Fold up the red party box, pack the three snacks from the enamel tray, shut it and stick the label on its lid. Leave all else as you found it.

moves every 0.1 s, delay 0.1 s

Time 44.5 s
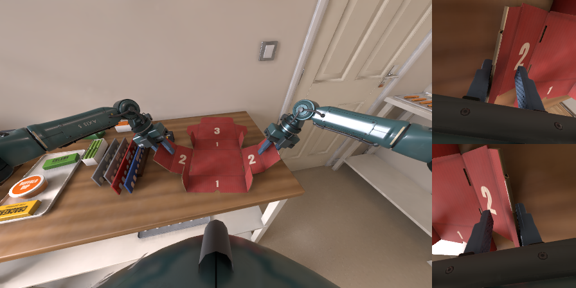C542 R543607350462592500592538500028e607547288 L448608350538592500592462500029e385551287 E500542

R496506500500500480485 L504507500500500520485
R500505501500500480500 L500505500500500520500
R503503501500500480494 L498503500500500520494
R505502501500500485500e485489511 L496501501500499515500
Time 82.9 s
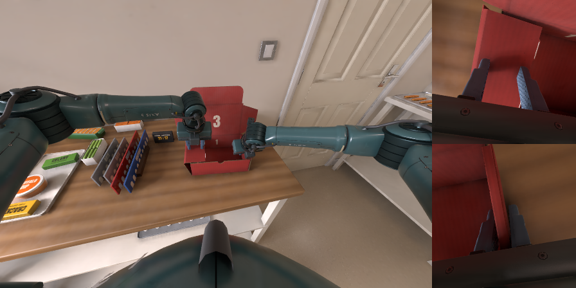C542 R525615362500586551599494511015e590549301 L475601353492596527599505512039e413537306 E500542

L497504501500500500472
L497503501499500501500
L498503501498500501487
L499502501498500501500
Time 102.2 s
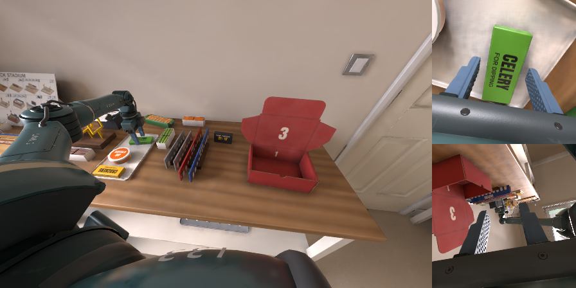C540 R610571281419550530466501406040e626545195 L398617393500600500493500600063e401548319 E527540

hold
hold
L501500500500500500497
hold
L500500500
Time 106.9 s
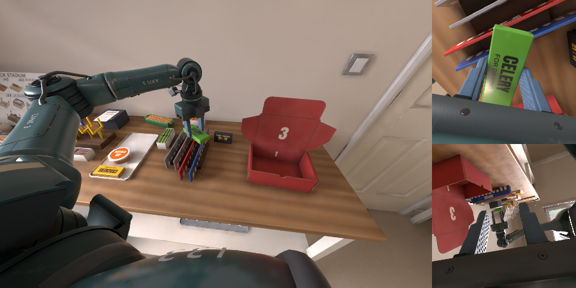C540 R610571281419550530466501406040e627545195 L478584360500600500576500565045e412534326 E527540

L549507479500516500500
L549509480500516500500
L549511482500516499500
L549512484499517499500
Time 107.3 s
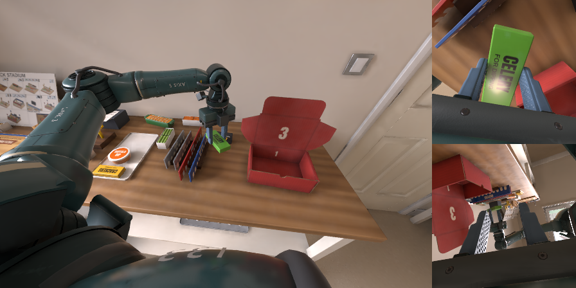C540 R610570281419550530466501406040e627545195 L499586352500600500589500546045e427533331 E527540

L550512489499520500500
L551511493500522500500
L551509496500524500500
L551509498500525499500
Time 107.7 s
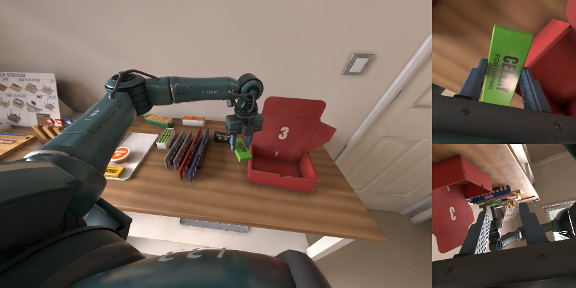C540 R610570281419550530466501406040e627545195 L520591347500600499598500519045e447535334 E527540

L551509499500525499500
L548508499500523499500
L531505499500515500500
hold
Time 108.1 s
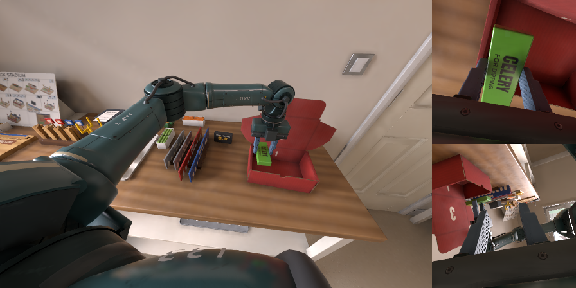C540 R610570281419550530466501406040e626545195 L541595346500600499599500484045e468538332 E527540

hold
L499499501501500499500
hold
hold
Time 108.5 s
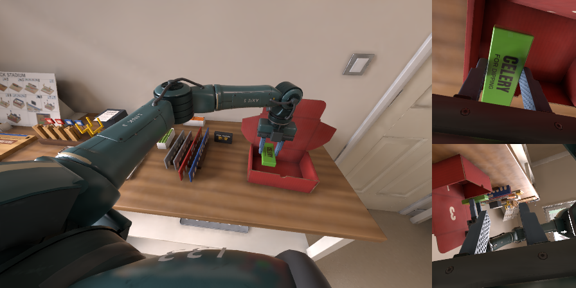C540 R610570281419550530466501406040e627545195 L544595346500600500598500478045e471538331 E527540

L501510505500499500500
L502522510
L502531508
L501534503
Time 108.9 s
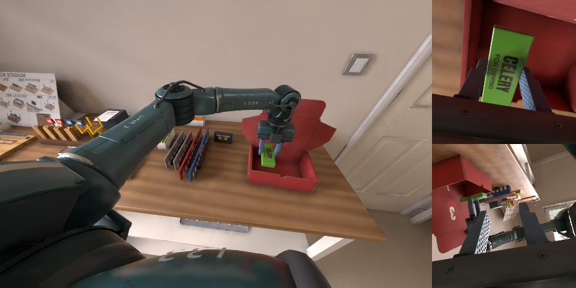C540 R610570281419550530466501406040e627545195 L545600348500600500598500479045e472541331 E527540

L500535500
L500533500
L500524500
L500514499500500500513
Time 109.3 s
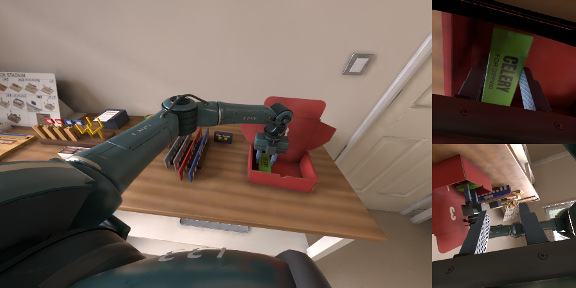C540 R610570281419550530466501406040e627545195 L545614349500600500598500479045e473548330 E527540

L500506500
hold
hold
hold
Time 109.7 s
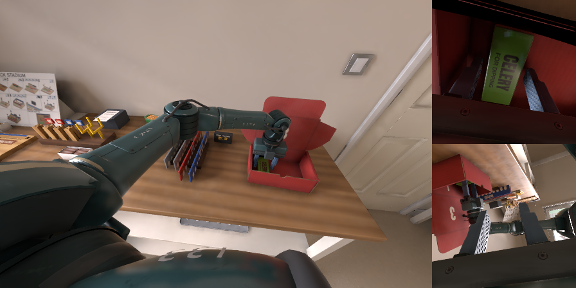C540 R610570281419550530466501406040e627545195 L545618349500600500598500479058e474550330 E527540

hold
L500476500e499484502
L499454500500500500540
L494447500500499500540
L485456498500498500540
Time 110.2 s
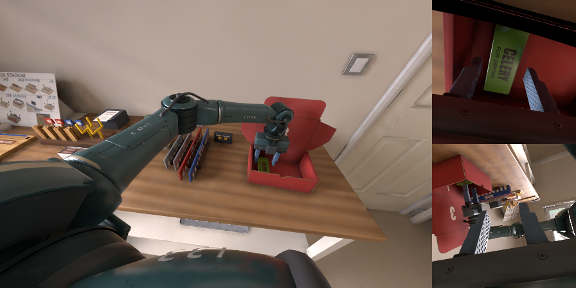C540 R610571281419550530466501406040e626545195 L545609349500600500598500479062e473544330 E527540

L472467499500497500535
L461477498500497500500
L452486498500496500500
L446490498500495501500
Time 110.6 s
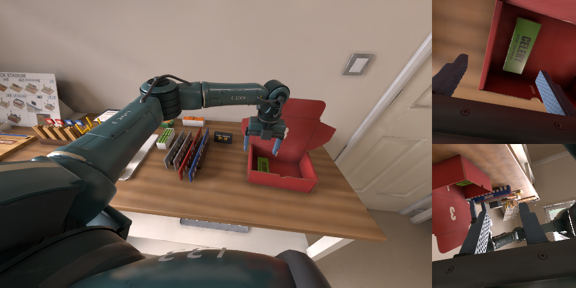C540 R610571281419550530466501406040e626545195 L534594348501600500598500483098e460537333 E527540

L444491499499495501500
L444490500499496500500
L445489502500496500500
L445487505500496501500
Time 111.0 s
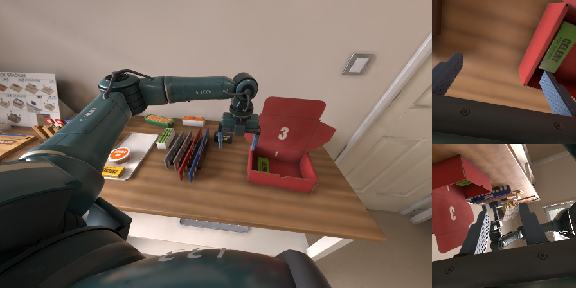C540 R610571281419550530466501406040e626545195 L512589347501600500599499489106e438535334 E527540

L446488506500497501500e452495486
L445491507499497501500
L445494507499497500500
L444497507500497500500
